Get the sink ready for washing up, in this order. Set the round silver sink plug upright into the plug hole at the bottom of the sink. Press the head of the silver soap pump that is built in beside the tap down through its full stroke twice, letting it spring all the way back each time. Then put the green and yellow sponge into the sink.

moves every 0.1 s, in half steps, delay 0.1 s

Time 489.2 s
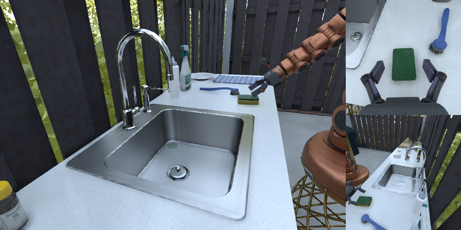C524 R594575476426564518524501597091e671489441

R497534500e511536518
R499522499500500500500e506522511
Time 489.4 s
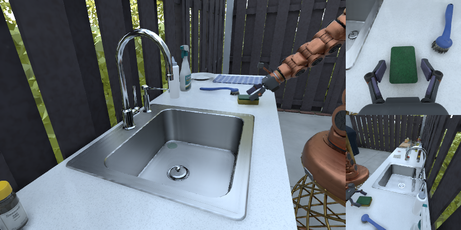C524 R593580477426564518524500597083e673494444

Re502510504
R501504499
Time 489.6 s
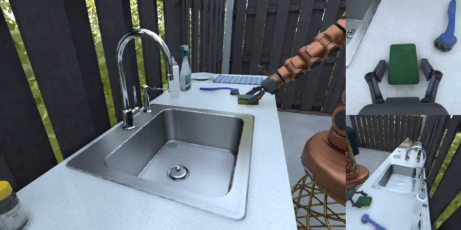C524 R593583476425564518523500597083e674497446

hold
R500500500500500500463
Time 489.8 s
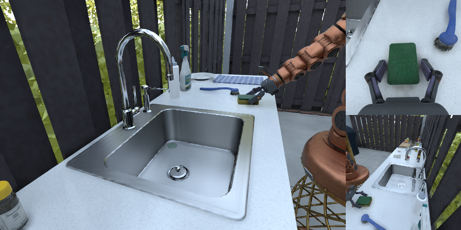C524 R593583476425564518523500597083e674497446

hold
hold
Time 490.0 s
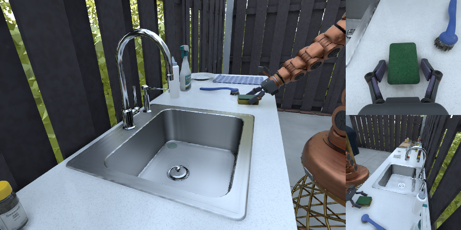C524 R593583476425564518524500597082e674497446

hold
hold
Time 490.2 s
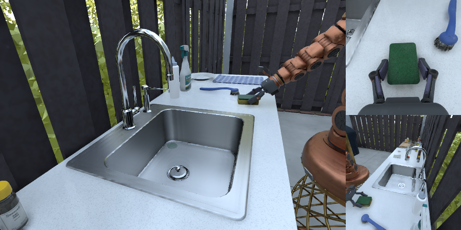C524 R593583476425564518523500597069e674497446

hold
hold
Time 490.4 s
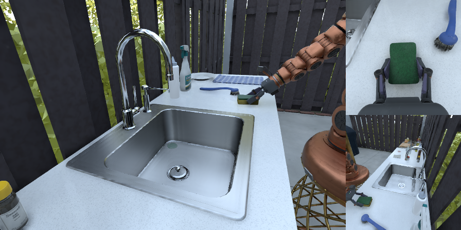C524 R593583476425564518523500597056e674497446

hold
hold
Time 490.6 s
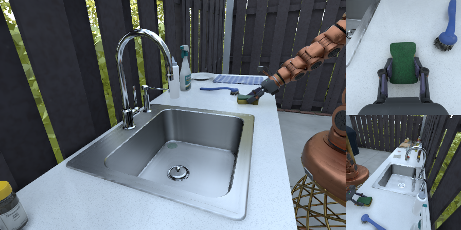C524 R593583476425564518524500597048e674497446

hold
R494492500
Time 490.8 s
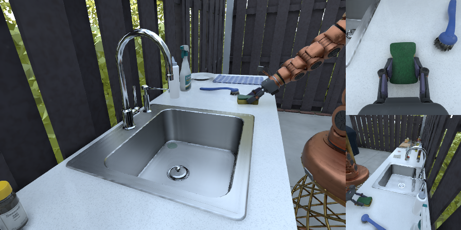C524 R593583476425564518524500597048e674497446

R490478502
R482456502
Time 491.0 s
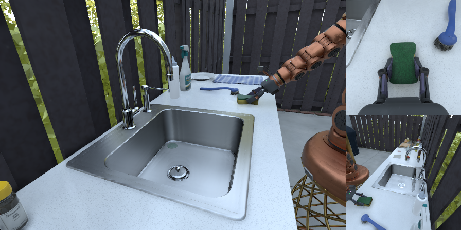C524 R593582476426564518524500597048e674496445

R470440503500502500500
R450438496499504499500
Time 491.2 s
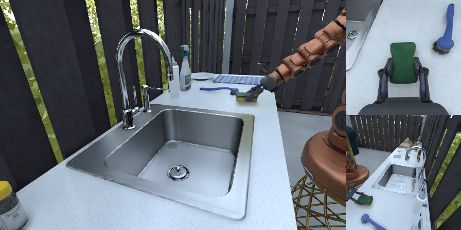C524 R591578477426564518524500597048e670492444

R431444490500506497500
R414462480500510497500
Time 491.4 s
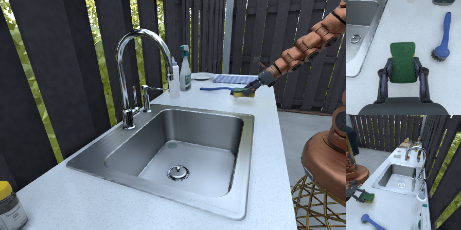C524 R586571476426565518525501597048e664485441

R401476473500514497500
R398482468498514496500
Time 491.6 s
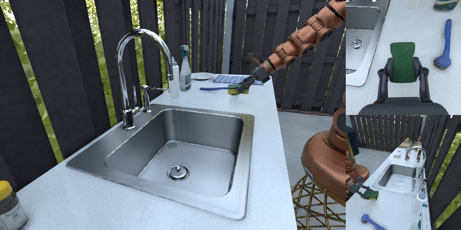C524 R577567475428566521528500596048e656481438

R400484468498514496500
R402486469498514496500
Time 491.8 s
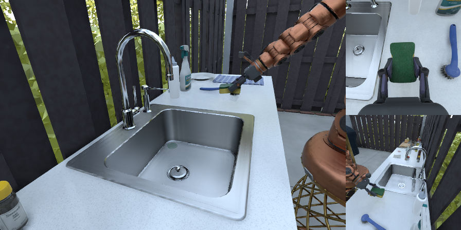C524 R566565471430568523532501595048e648479437

R403486470498514496500
R406488470500512494500
